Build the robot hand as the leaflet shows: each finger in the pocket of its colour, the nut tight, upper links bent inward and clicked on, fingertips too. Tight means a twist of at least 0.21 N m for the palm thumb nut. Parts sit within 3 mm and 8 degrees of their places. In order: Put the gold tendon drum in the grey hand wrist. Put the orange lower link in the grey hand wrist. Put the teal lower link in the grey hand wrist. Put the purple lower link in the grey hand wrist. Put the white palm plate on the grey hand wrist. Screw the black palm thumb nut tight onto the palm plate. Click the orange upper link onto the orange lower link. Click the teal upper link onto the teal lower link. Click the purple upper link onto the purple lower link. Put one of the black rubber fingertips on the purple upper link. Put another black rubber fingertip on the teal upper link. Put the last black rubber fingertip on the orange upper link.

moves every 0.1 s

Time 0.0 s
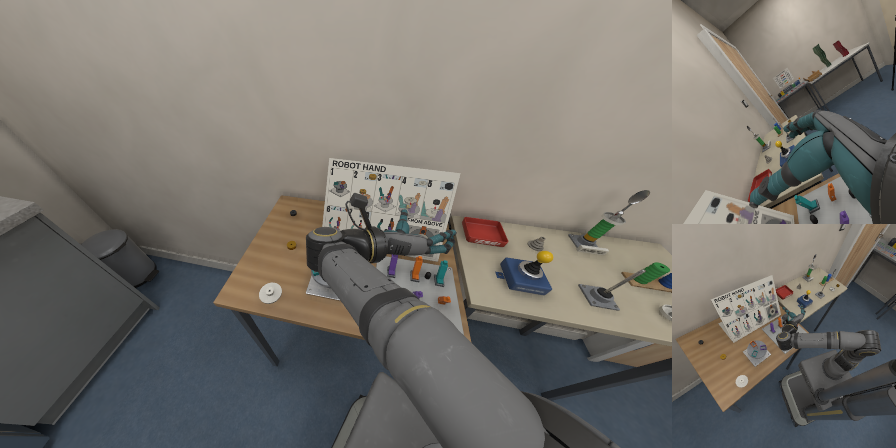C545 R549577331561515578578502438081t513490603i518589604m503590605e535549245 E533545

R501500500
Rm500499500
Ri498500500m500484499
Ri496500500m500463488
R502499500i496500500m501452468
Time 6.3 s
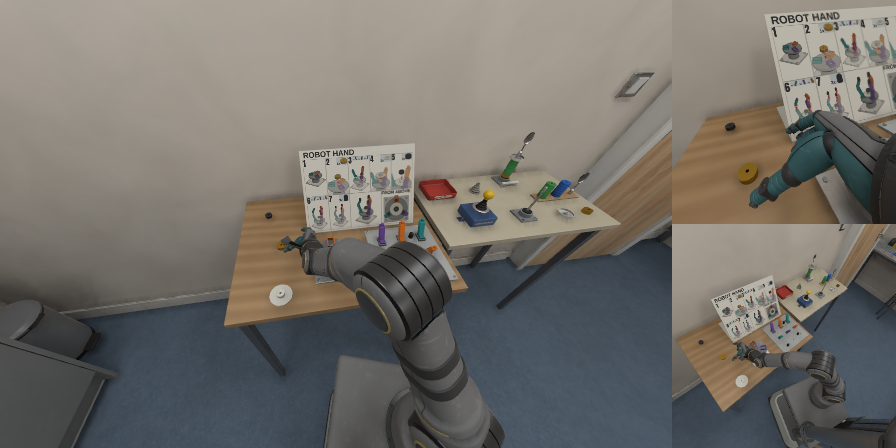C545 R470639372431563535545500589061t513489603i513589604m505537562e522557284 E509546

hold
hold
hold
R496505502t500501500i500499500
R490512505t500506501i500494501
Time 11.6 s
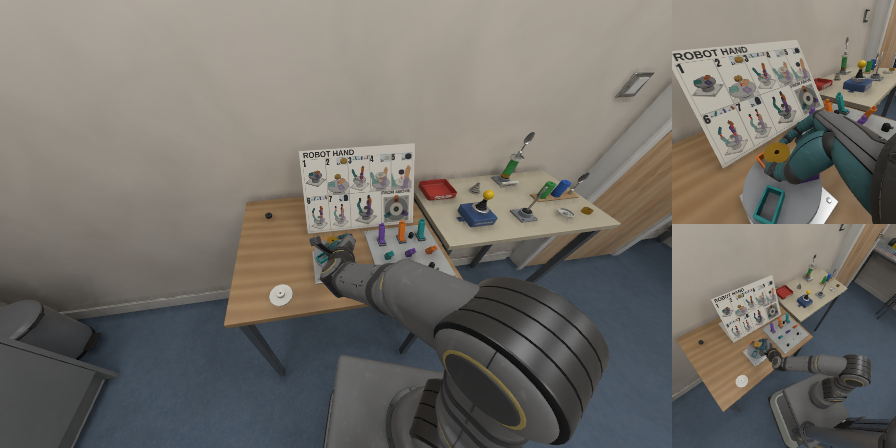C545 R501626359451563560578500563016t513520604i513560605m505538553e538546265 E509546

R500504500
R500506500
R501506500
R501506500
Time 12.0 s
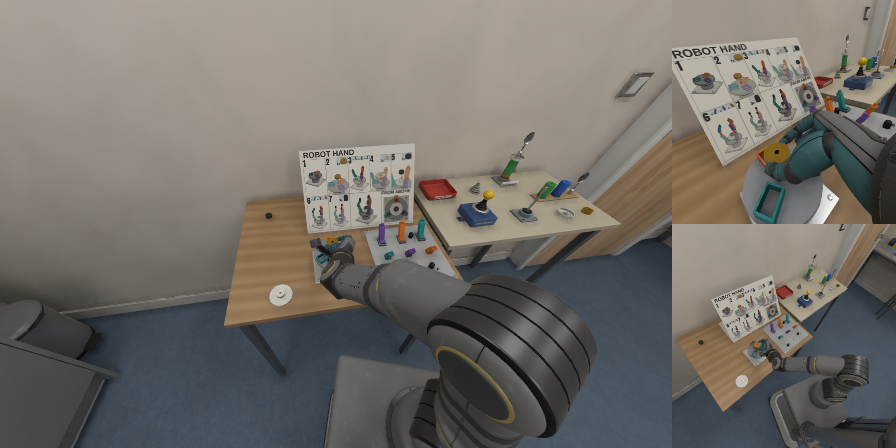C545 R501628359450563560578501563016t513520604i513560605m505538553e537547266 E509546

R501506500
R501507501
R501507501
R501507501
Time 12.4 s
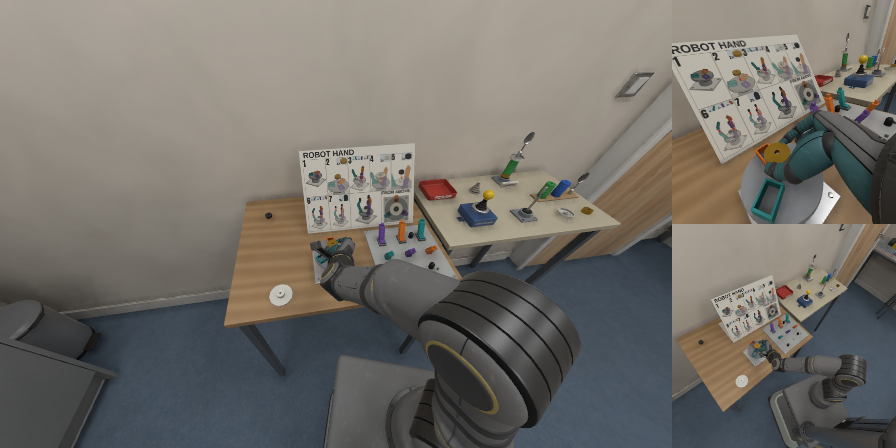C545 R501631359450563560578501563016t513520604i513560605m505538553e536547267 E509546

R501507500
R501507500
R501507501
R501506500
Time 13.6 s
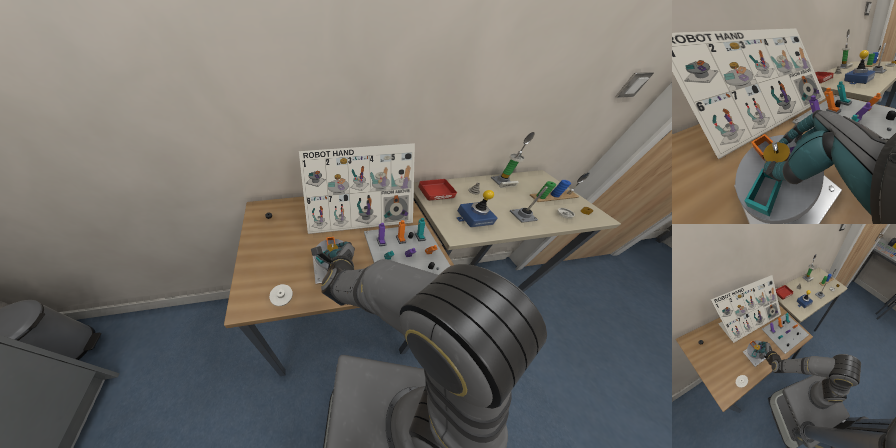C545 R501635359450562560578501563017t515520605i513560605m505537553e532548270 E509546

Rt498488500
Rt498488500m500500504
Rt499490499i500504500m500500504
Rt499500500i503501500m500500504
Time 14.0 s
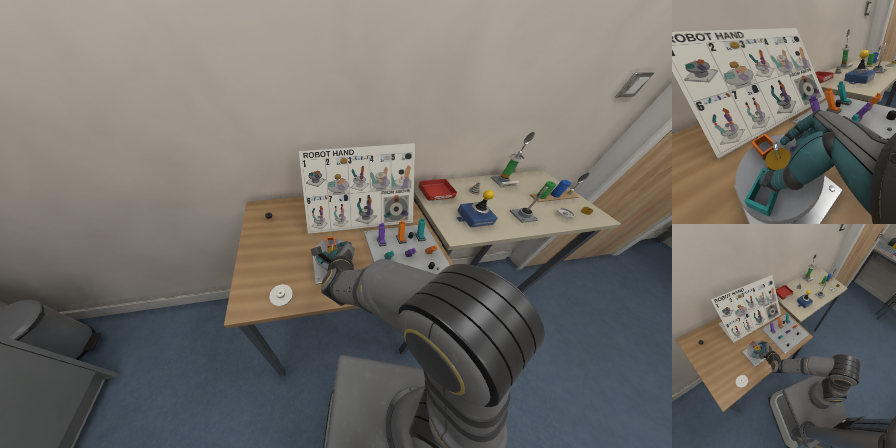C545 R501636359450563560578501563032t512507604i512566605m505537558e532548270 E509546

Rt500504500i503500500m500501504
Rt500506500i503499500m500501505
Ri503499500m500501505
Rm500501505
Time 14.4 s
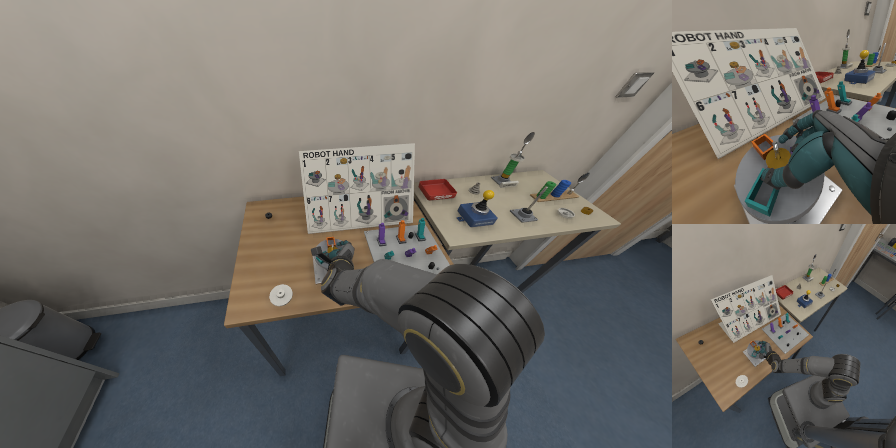C545 R501636359450563560578501563027t512513604i516565606m505538564e532548270 E509546

Rm500502505
Ri501500500m500502505
Rm500502505
Rm500502505
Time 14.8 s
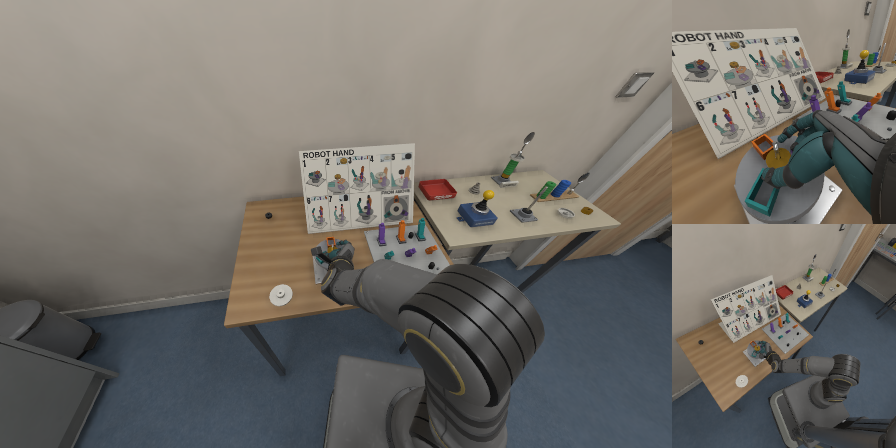C545 R501636359450563560578501563027t512513604i518565606m505540570e532548270 E509546

Rm500503505
R500494501m499504506
R499485503m499504506
R505475506500502500500m500504505
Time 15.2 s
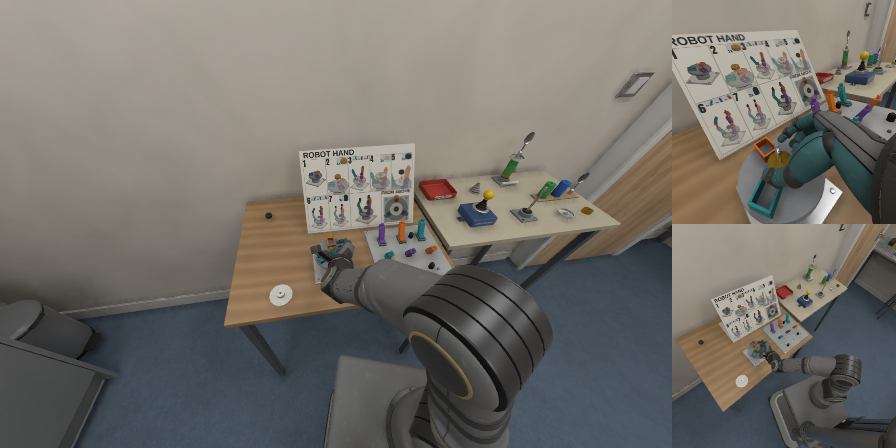C545 R501633359450563560578501563029t512513604i518565606m504544577e533548269 E509546

R517469510500505500500m500505505
R536472514499509500500m500505505
R555482519499513500500m500505505
R569492522499516500500m500503504
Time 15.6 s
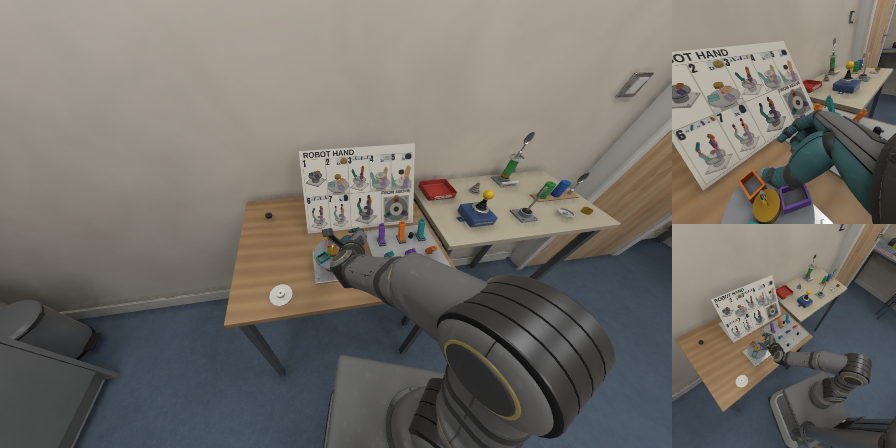C545 R513625364457563564584501555032t512513604i518565606m504550583e539546266 E509546

R576497525499517499500m500502504
R579499525499518499500
R580500525499518499500m500501503
R580500525499518499500m500502503
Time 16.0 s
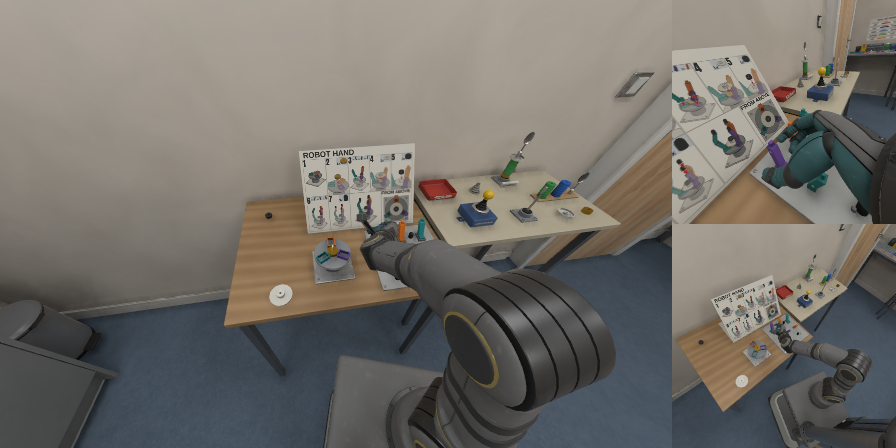C545 R538625373471564571593501537033t512513604i518565606m504552587e541547268 E509546

R579500525499518499500m500502503e491507522
R571507523499516499500m500501503
R557520519499514499500m500501503
R539529515499510499500m500501503
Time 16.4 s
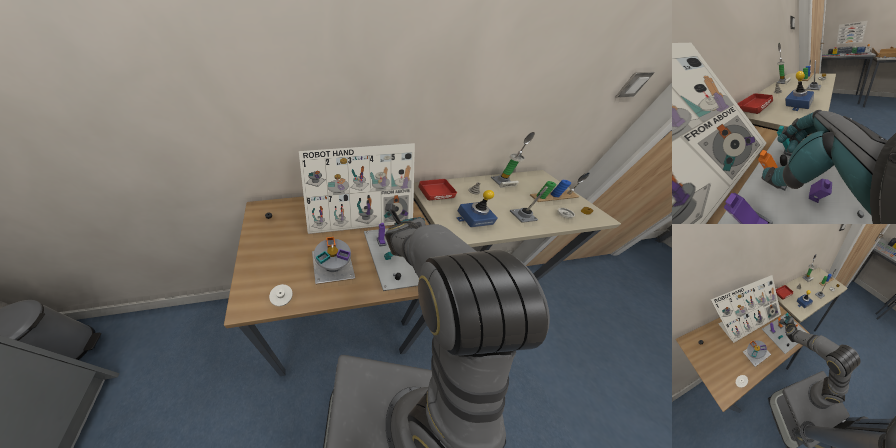C545 R561628380484566574598501520034t512513604i518565606m504553591e537549277 E509546

R522531512m500501503
R509524508m500502503
R503514505m500502503
Rm500502503
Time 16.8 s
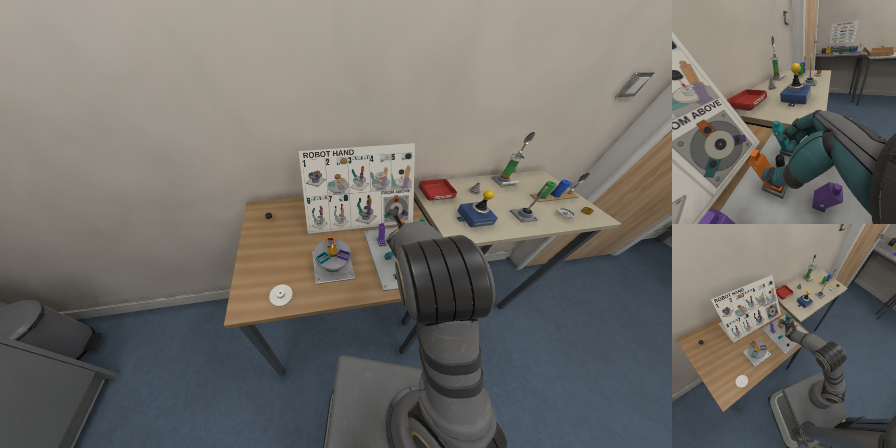C545 R565636383487566574599500517035t512513604i518565606m504556595e533554285 E509546

Rm500502503
hold
Rm500502503
Rt500501501i500499500m500495501
Rm499501502
Rt500501500m499502502
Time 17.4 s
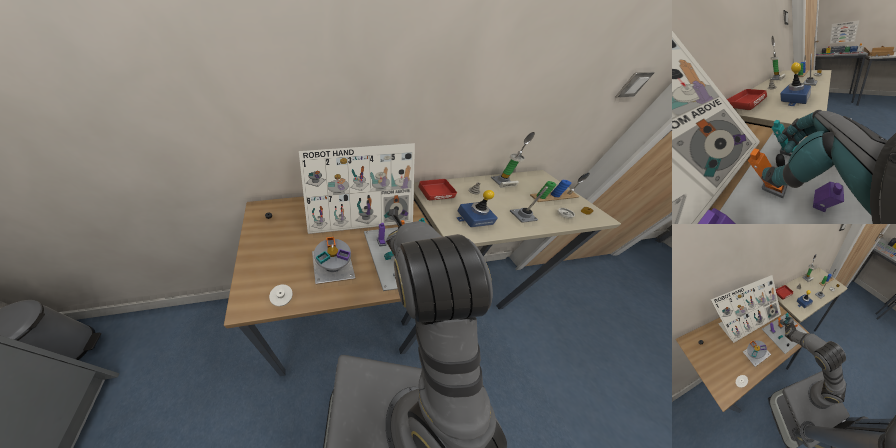C545 R564636383487566574599500517034t512514605i518565606m504555599e533554286 E509546

Rm500505503
hold
Rm500503502
Rm500503502
Rm500502502
Rm500502502
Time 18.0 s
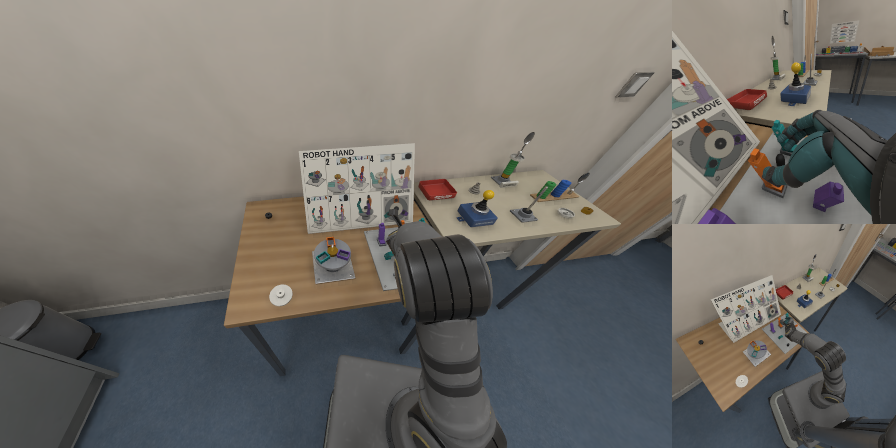C545 R564636383487566574599500517037t513514604i518564606m504563604e533554286 E509546

Rm500502502
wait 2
R499508508
R497515515
R496521520
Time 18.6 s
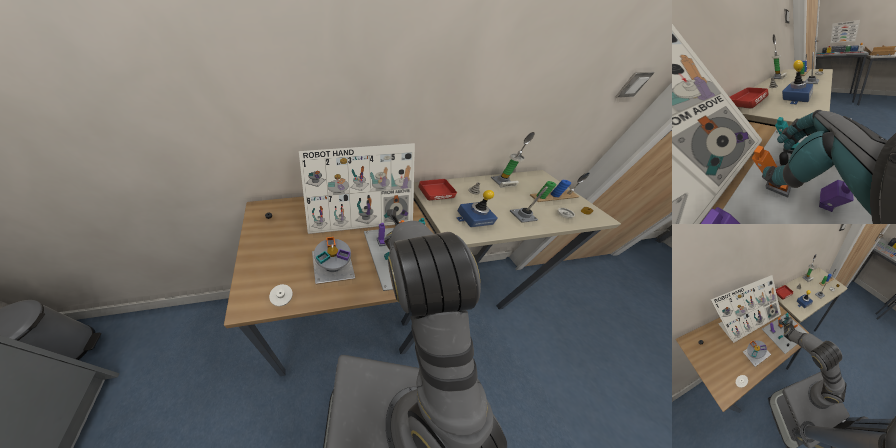C545 R564639386487566574599500517037t513515604i518564606m504564605e532556288 E509546

R496521519501500500500
R497515513
hold
hold
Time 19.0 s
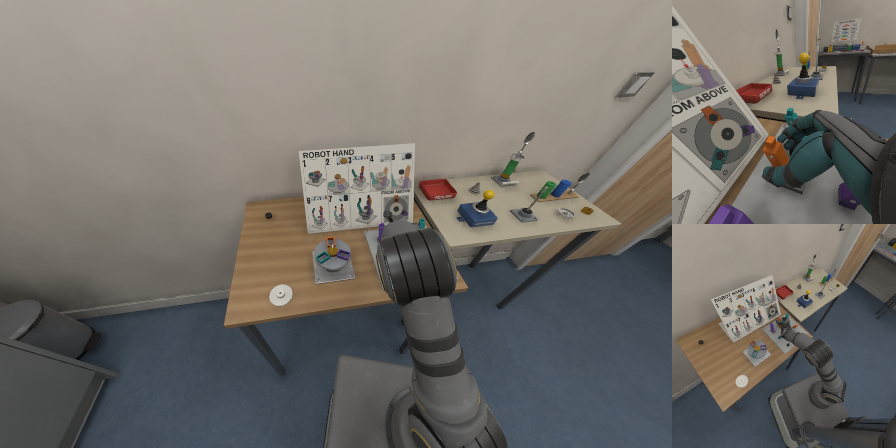C545 R563643390487565575599500517037t513515604i518564606m504564605e530561294 E509546

hold
hold
Rt499510501i500495501m499495501
Rt499509501i501495501
Rt499509501i501495501m499495501
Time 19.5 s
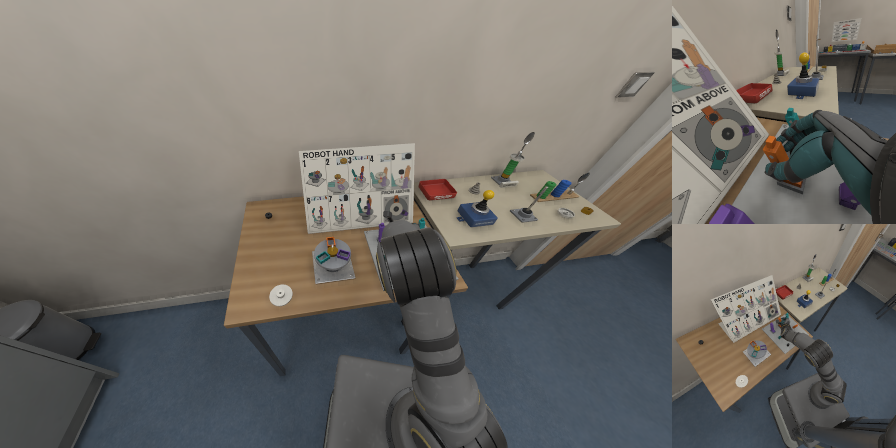C545 R563643390487565575599500517027t512522605i518561606m503560606e530561294 E509546

Rt501511499i501495500m500495501
Rt501509499i500494500m500494501
Ri499494499m501494500
Rt501507499i499494500m501493499
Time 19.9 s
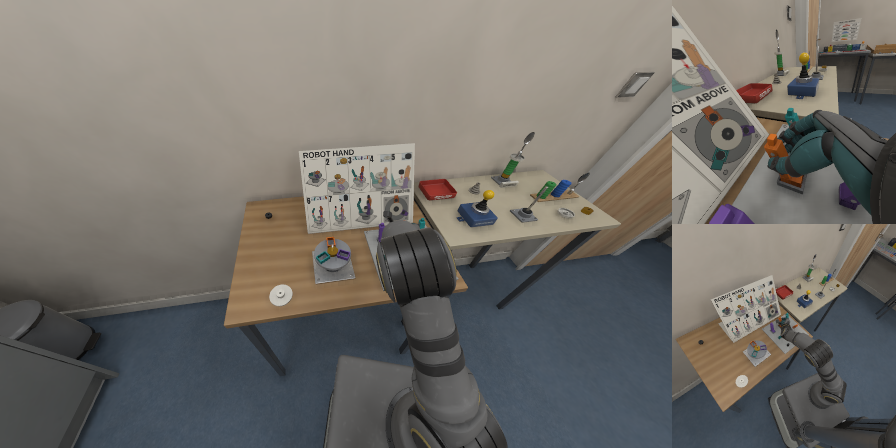C545 R563643390487565575599500517016t512527605i518556607m503556607e530561294 E509546

Rt501512497i499494499m501491498
Rt502516496m500491497
Ri499492498
Rt501516495
Rt500516495
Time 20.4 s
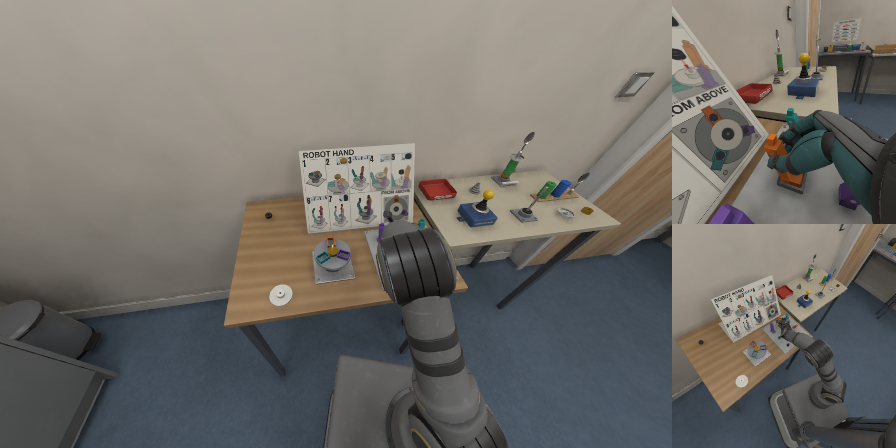C545 R563643390487565575598500517014t512529606i518556607m503555607e530561294 E509546

hold
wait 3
R501501501
hold
hold
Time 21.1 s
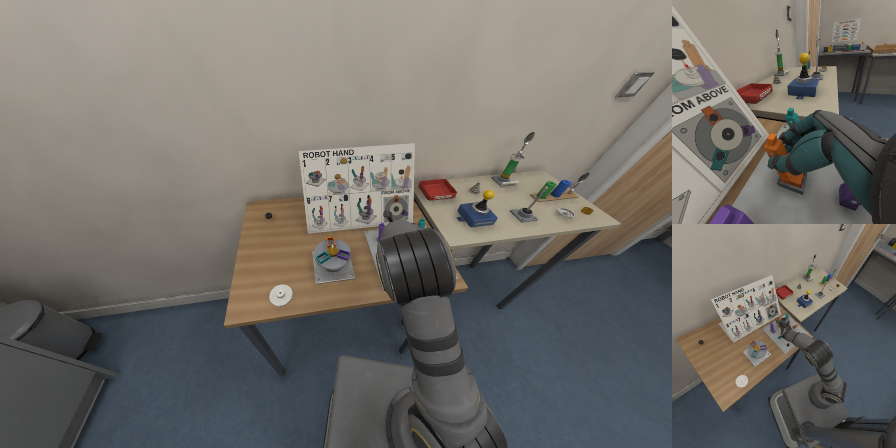C545 R563643390487565575599500517014t512529606i518556607m503554607e530561294 E509546

R500501500
hold
hold
R500491500
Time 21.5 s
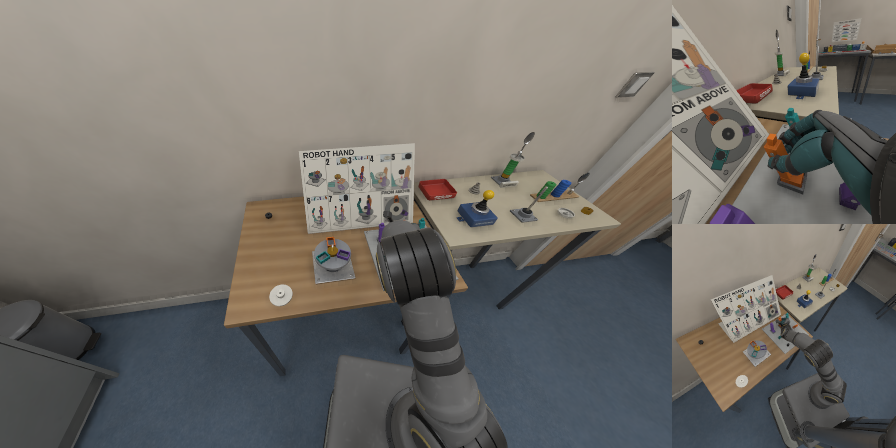C545 R563643390487565575599500517014t512529606i518556607m503555607e530561294 E509546

R499479500
R494462499
R486451496
R469449491
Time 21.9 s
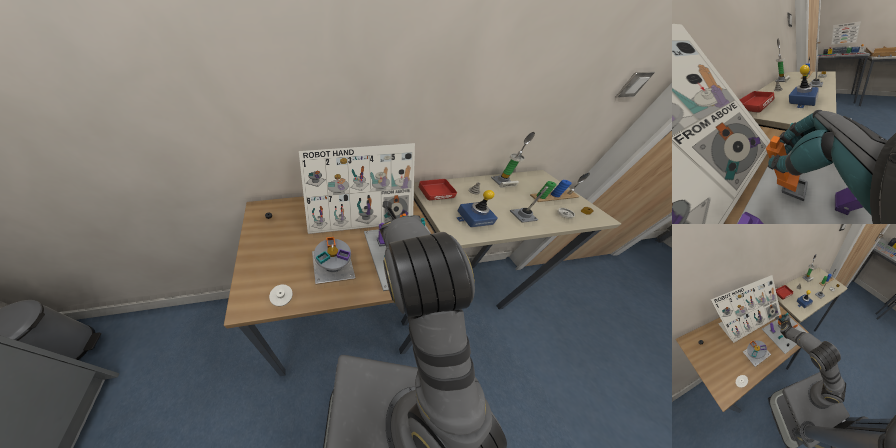C545 R560632389487565575599500517014t512529606i518556607m503555607e531556288 E509546

R453455487
R438469483
R429481481
R424488479
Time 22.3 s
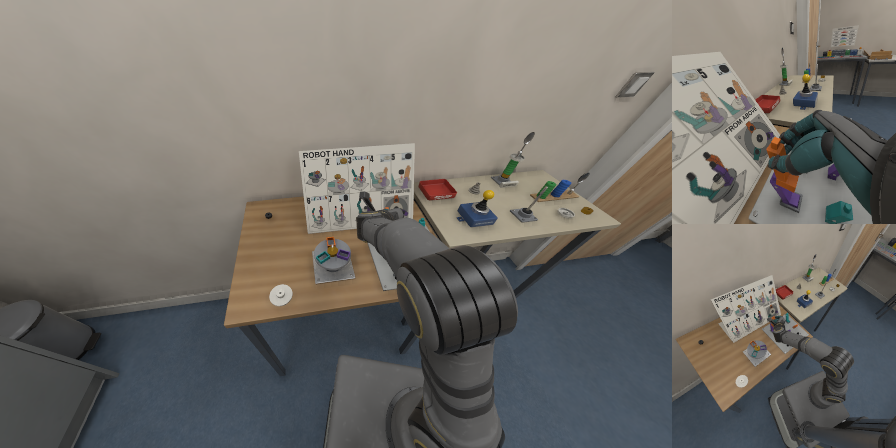C545 R540621384487565575599500517014t512529606i518556607m503555607e532551278 E509546

R422491479500501500500
R421492479
R423493479
R429493481e477507497
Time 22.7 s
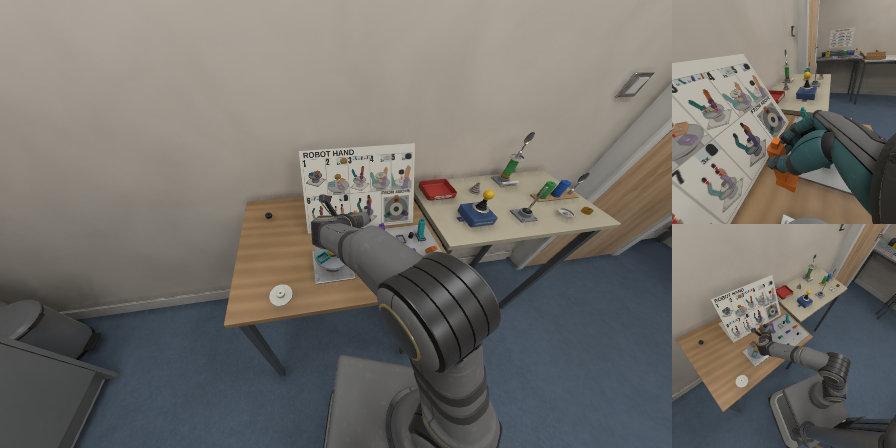C545 R515619377488565575599500516014t512529606i518556607m503555607e528551276 E509546

R438495483
R454500487
R470506492
R485506496
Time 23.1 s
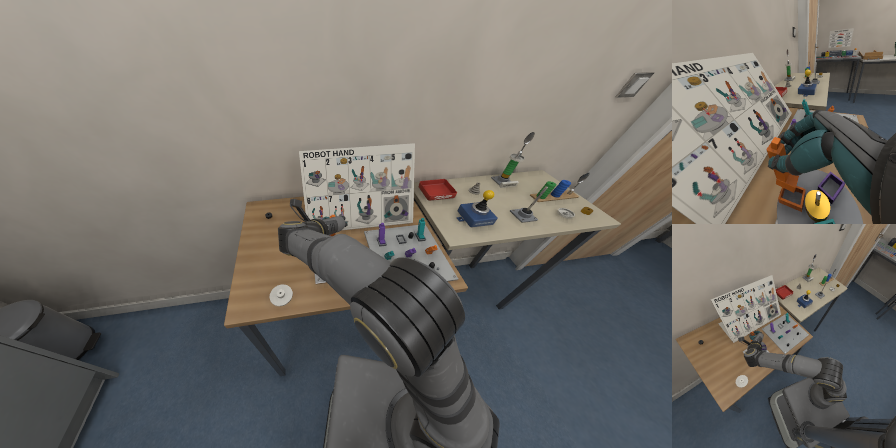C545 R500619373488565575599500516014t512529606i518556607m503555607e521554275 E509546

hold
hold
hold
hold
R501499500497500498500
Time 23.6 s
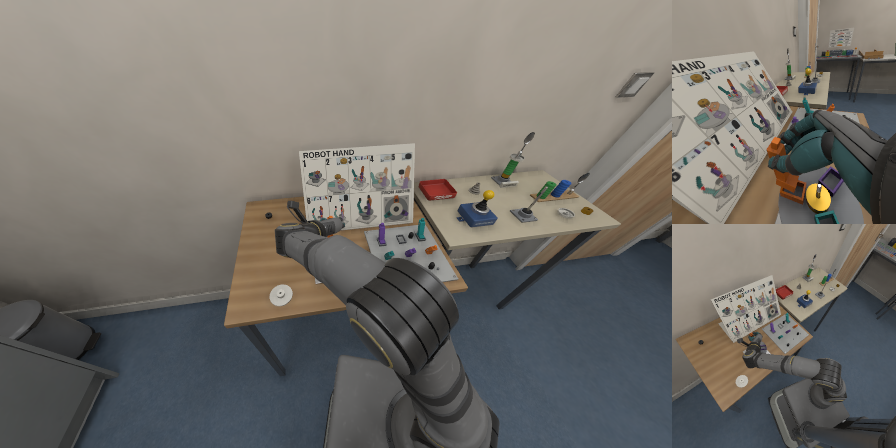C545 R498620372488565575599500516014t512529606i518556607m503555607e520555276 E509546

R501498501495499496500
R500496501491499494500
R499495502490499493500
R499495501490499493500
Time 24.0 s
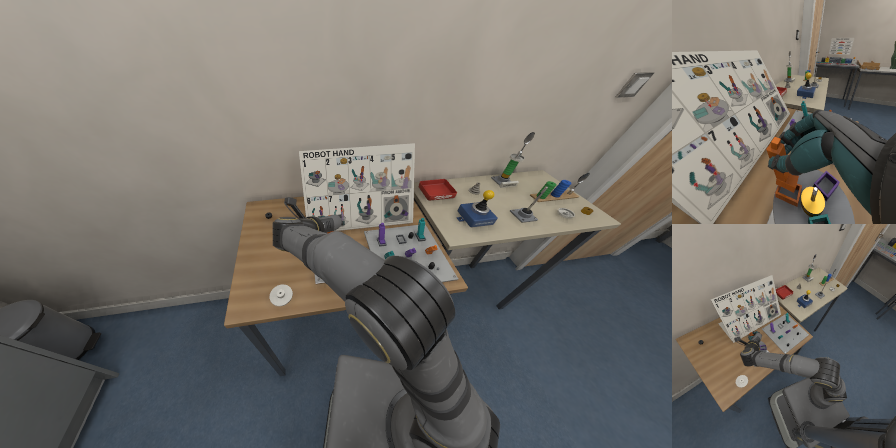C545 R498619372492572568598495517014t512529606i518556607m503555607e520555277 E509546

R499496501492499495500
R501498501495500497500
R501499501
hold
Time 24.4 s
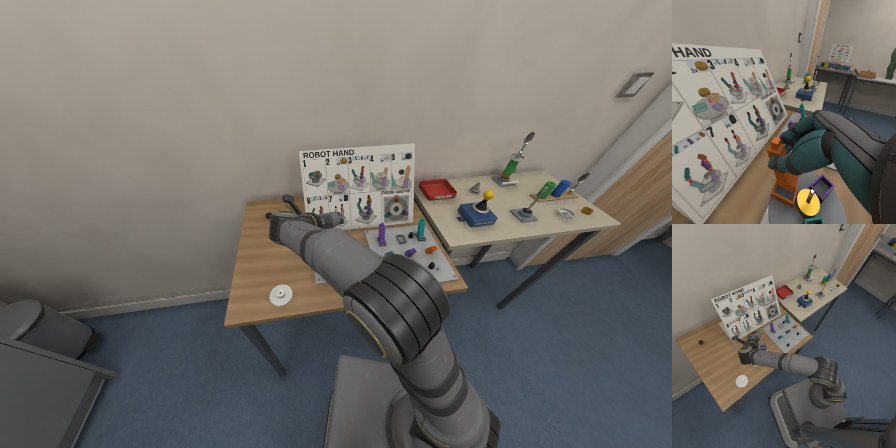C545 R498618372494577564598492518014t512529606i518556607m503555607e519556278 E509546

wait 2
R501500500
R501502500
R501504500500500499500
R501506500
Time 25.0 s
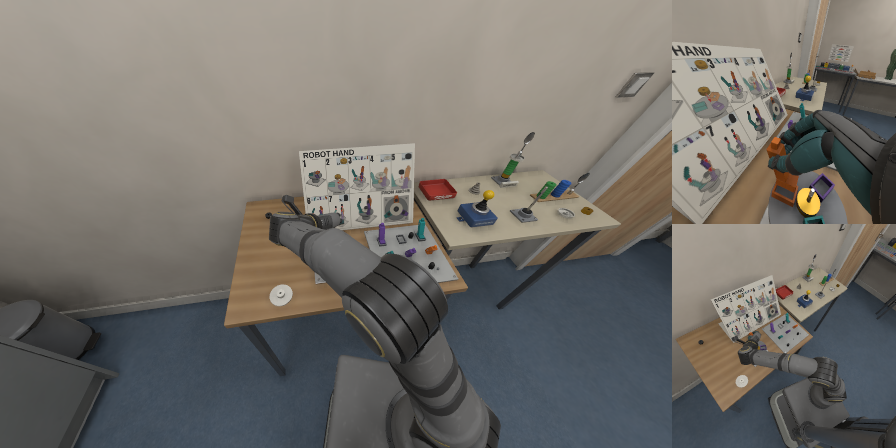C545 R498619372495577564598492518014t512529606i518556607m503555607e519556278 E509546

R501506500
R501506500
R501506500500501500500
R501506500
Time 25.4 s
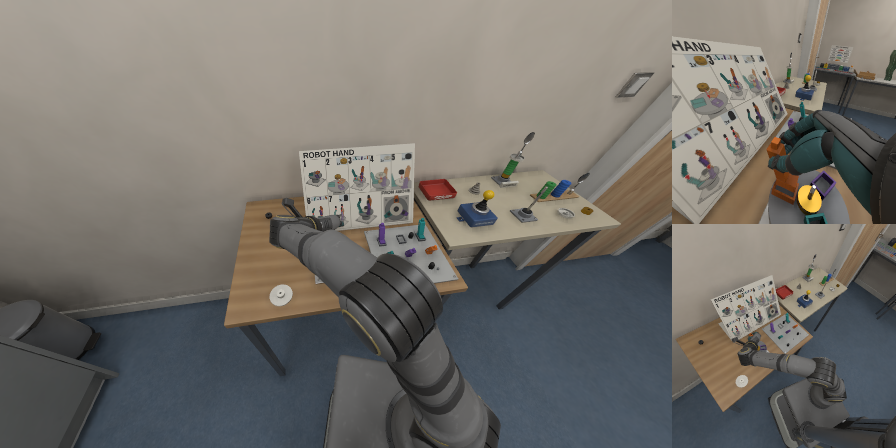C545 R498621372496577564598491518014t512529606i518556607m503555607e518557279 E509546

R501506500
R501506500
R501506500
R501506500
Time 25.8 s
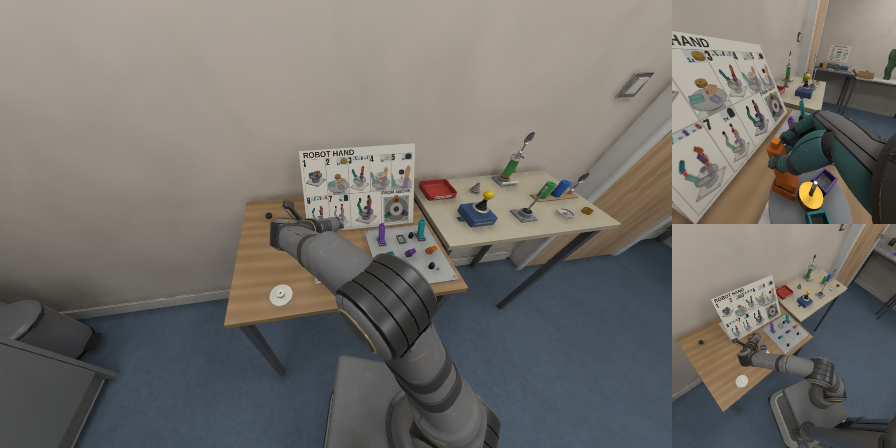C545 R498624372496577564598491517014t512529606i518556607m503555607e517558279 E509546

R501506500
R501505500
R501505500
R501505500
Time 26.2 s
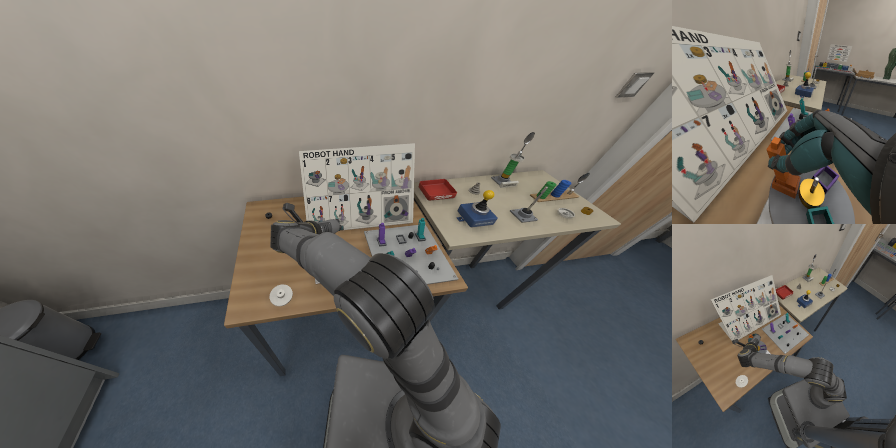C545 R498625372496577564598491517014t512529606i518556607m503555607e517558280 E509546

R501505500
hold
hold
hold
Rt501492500i500506500m500507500
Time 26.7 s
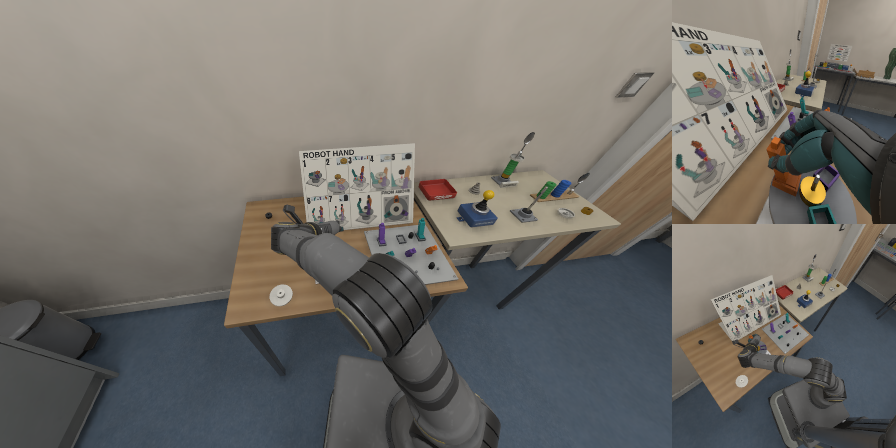C545 R498627372496577564598491517014t512529606i518556607m503555607e516558280 E509546

Rt505490500i500507500m500506500
Rt507490500m500505499
Rt504489500i500506500m500506499
Rt498490499i500503499
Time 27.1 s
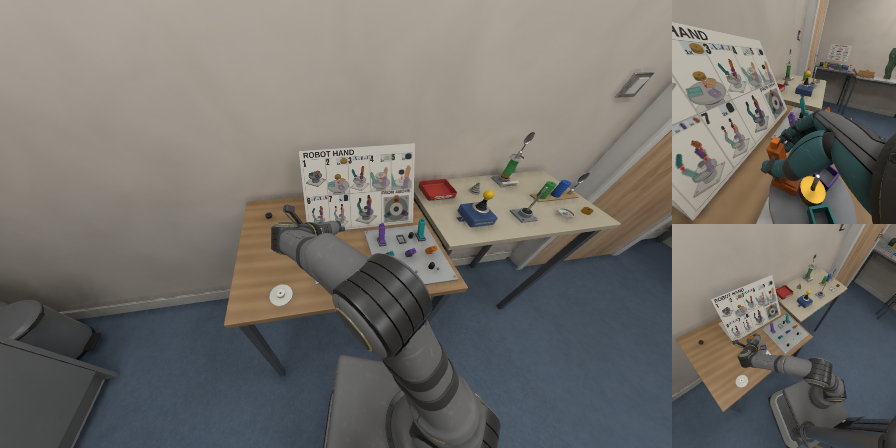C545 R498627372496577564598491517031t518519606i518563607m503561607e516558280 E509546

Rt495494499i500502499
Rt496498499m501501499
Ri500500499
Rt499501500
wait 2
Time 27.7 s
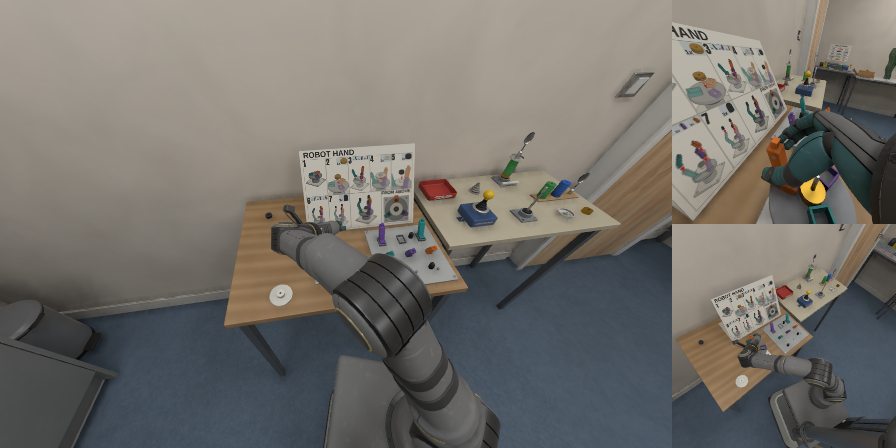C545 R498627372496577564598491517038t513514605i518564605m504564605e516558280 E509546

R504491497
R509484494
R525482494501500501500
R542488498
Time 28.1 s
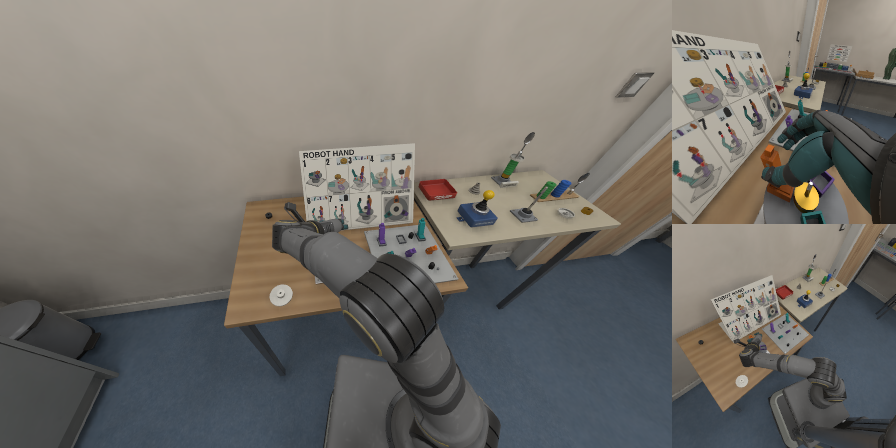C545 R500623371496576564598491517038t513514605i518564605m504564605e519556278 E509546

R560497505502500502500
R571505509503500503500
R578510512504500503500
R580512512504500503500e520492496
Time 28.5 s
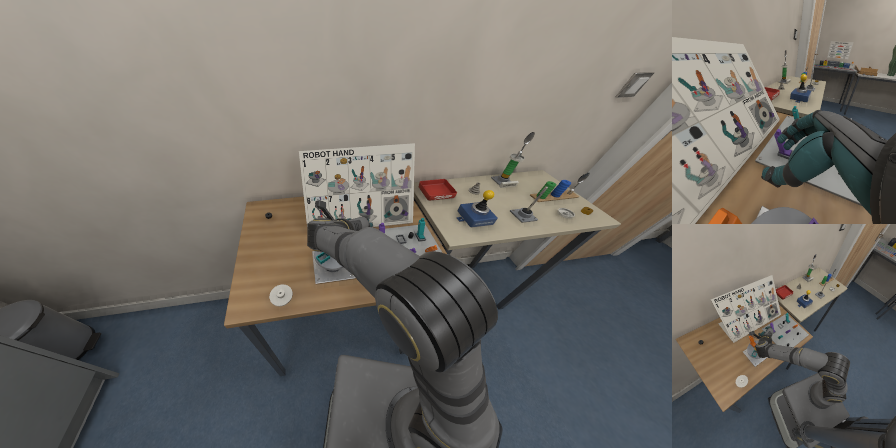C545 R521623373493574567598493517038t513514605i518564605m504564605e528551276 E509546

R580512512504500503500
R580512512504500504500
R580512512504500504500
R580512512504500503500
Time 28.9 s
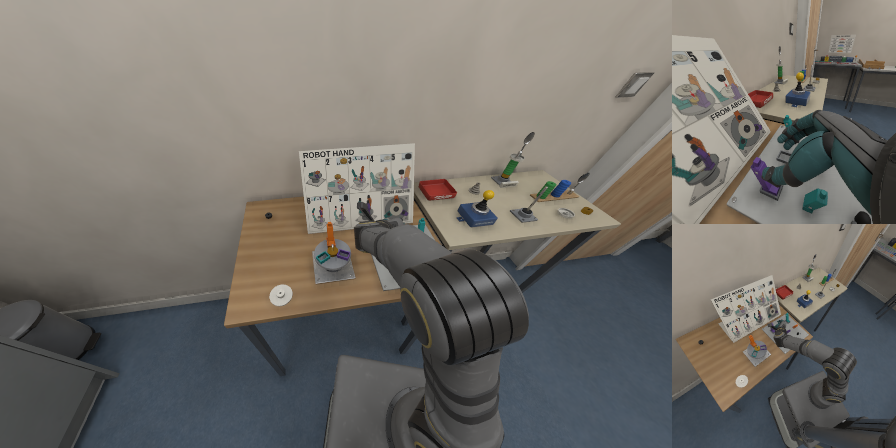C545 R547627378490570570598496517038t513514605i518564605m504564605e533550277 E509546

R580512512504500503500
R579512512503500503500
R573513511503500503500
R563513510502500503500
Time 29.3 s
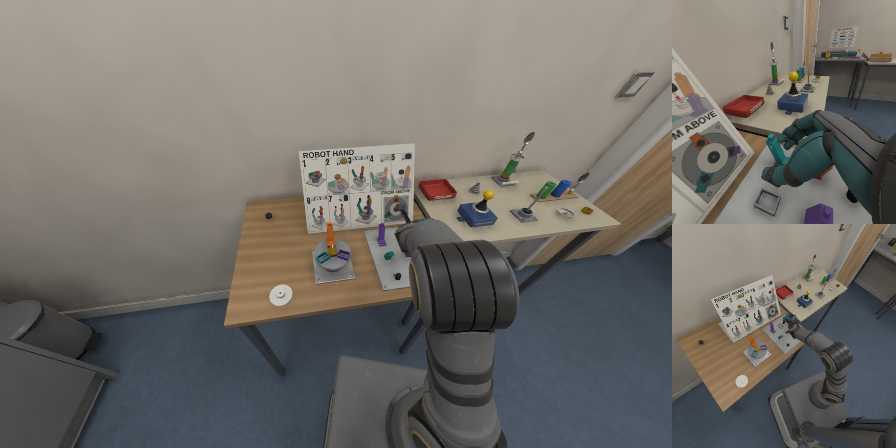C545 R572631382488567573598499517038t513514605i518564605m504564605e537552283 E509546

R543515510502500502500
R525516510
R511513508
hold
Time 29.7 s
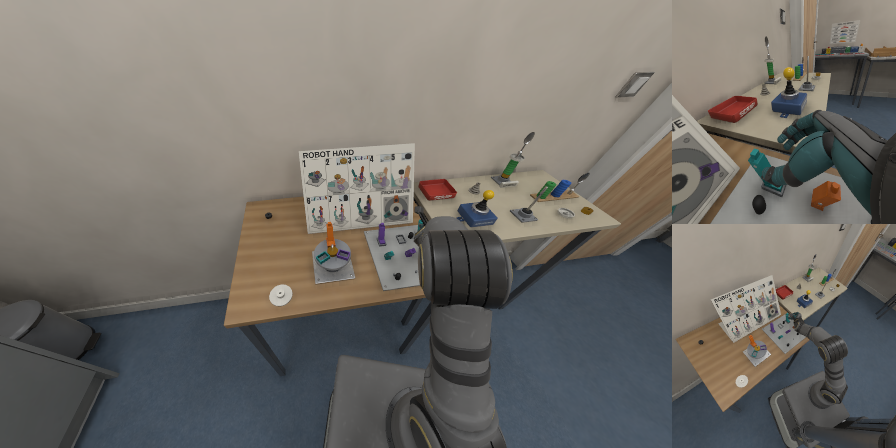C545 R583636385487566574598500517038t513514605i518564605m504564605e541555290 E509546

hold
hold
hold
hold
R498507508
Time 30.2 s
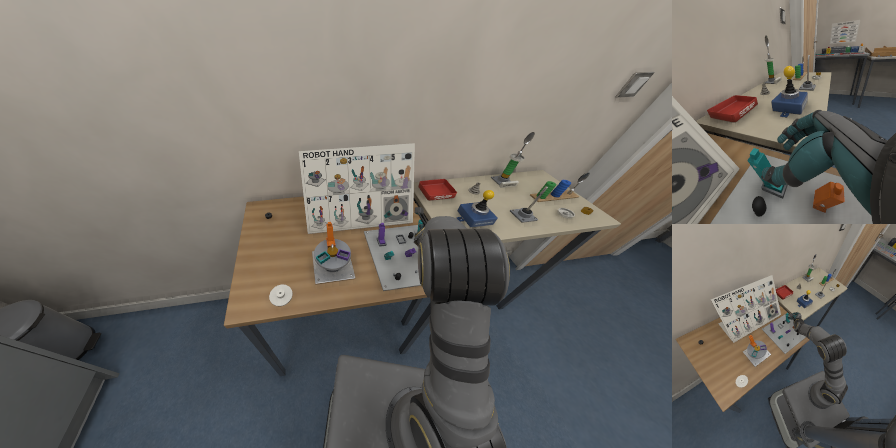C545 R583636386487566574598500517038t513514605i518564605m504564605e541556291 E509546

R496514515
R495520520
R495519520
R497514514
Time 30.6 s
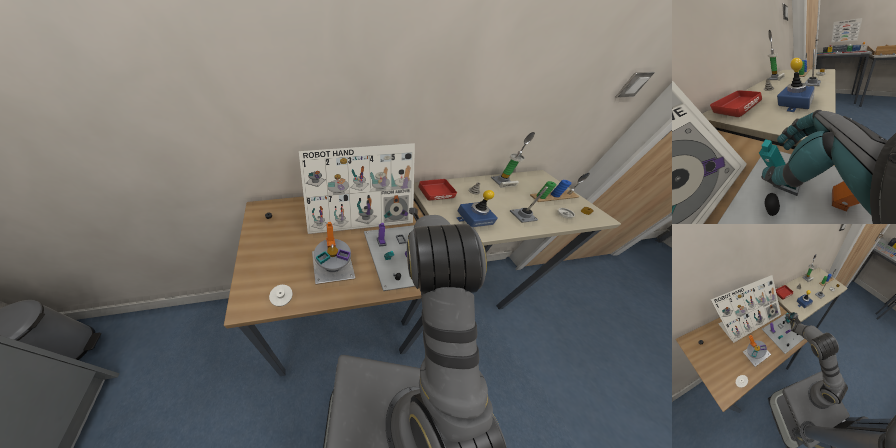C545 R581642392487566574598500517038t513514605i518564605m504564605e540560297 E509546

hold
hold
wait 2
Rt500512500i501495501m499495501
Rt499510501
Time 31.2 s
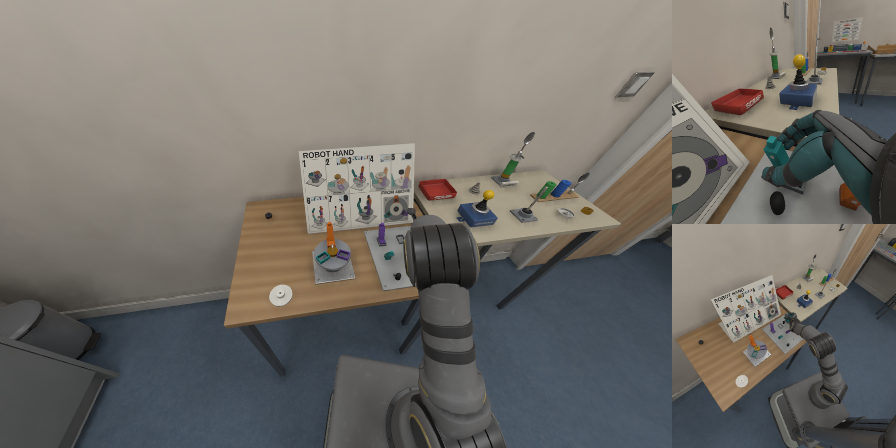C545 R581644393487566574598500517036t513515605i518563605m504563606e540562299 E509546

Rt499510500i501495501m499495501
Rt500511499i500495500m500494501
Ri500495500m500494500
Ri500495500m501493499
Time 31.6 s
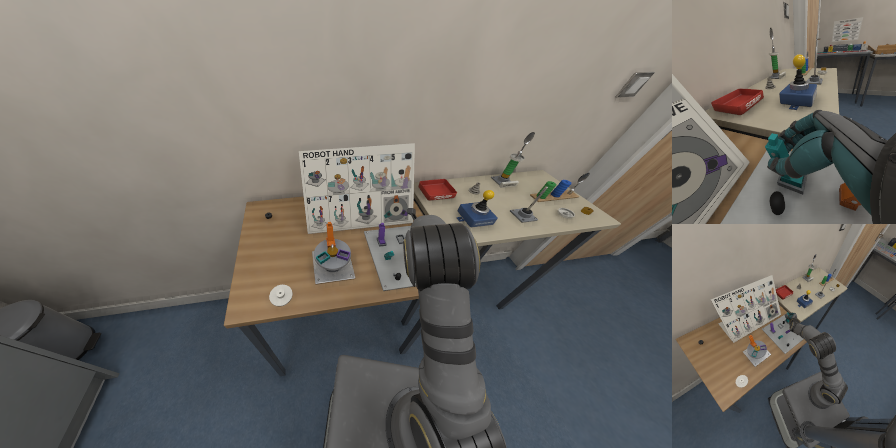C545 R581644393487566574598500517017t512528605i519557606m503557607e540562299 E509546

Rt501508499i499495500m501492498
Rt502513497m501492498
Rt502515496i499495500
Rt501516495i499494499
